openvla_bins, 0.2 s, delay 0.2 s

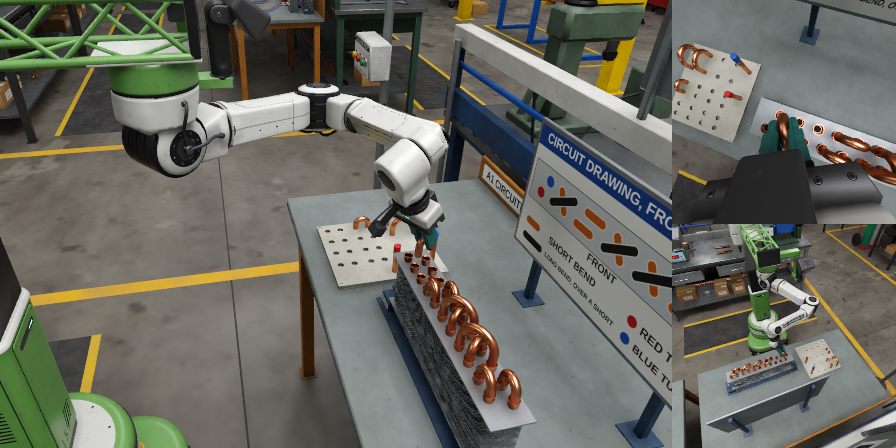R 187 29 1080, 33 57 75, 68 41 -61, 15. Base. Camera 856, 2 -84 -55

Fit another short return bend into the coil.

128 134 129 128 128 128 0 128 128 128
